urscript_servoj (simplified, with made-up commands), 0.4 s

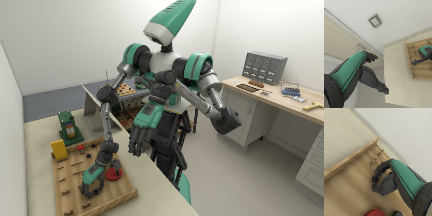R joints 56 7 -82 57 21 -65 81, 573 -10 883, 0 -1 -100, 96 -27 0, 36, tips 14 22 124, 24 72 125, 6 73 125, -10 40 66, -21 39 59. L joints 52 45 -27 114 47 -101 36, 495 227 1234, 0 0 -100, -100 0 0, 96, tips 15 12 123, 21 -106 124, 4 -106 125, -13 -107 122, -28 -104 102. Torso joints 417. Base. Camera 874 546 1631, -73 -48 -48, -55 83 2
right: servoj([0.9769, 0.1172, -1.4332, 0.9931, 0.3641, -1.1267, 1.4200])
right: rq_move(160)
right: set_thumb([0.014, 0.022, 0.124])
right: set_index([0.024, 0.072, 0.125])
right: set_middle([0.006, 0.073, 0.125])
right: set_ring([-0.010, 0.040, 0.066])
right: set_little([-0.021, 0.039, 0.059])
left: servoj([0.9073, 0.7817, -0.4764, 1.9861, 0.8285, -1.7701, 0.6357])
left: rq_move(0)
left: set_thumb([0.015, 0.012, 0.123])
left: set_index([0.021, -0.106, 0.124])
left: set_middle([0.004, -0.106, 0.125])
left: set_ring([-0.013, -0.107, 0.122])
left: set_little([-0.028, -0.104, 0.102])
set_torso([0.417])
set_base([0.000, 0.000, 0.0000])

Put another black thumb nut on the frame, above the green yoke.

right: servoj([0.9743, 0.1125, -1.4341, 0.9839, 0.3608, -1.1209, 1.4210])
right: rq_move(182)
right: set_thumb([0.015, 0.026, 0.124])
right: set_index([0.024, 0.067, 0.125])
right: set_middle([0.006, 0.068, 0.125])
right: set_ring([-0.010, 0.040, 0.065])
right: set_little([-0.021, 0.039, 0.060])
left: servoj([0.9073, 0.7815, -0.4764, 1.9844, 0.8287, -1.7691, 0.6347])
set_base([0.000, 0.000, 0.0001])
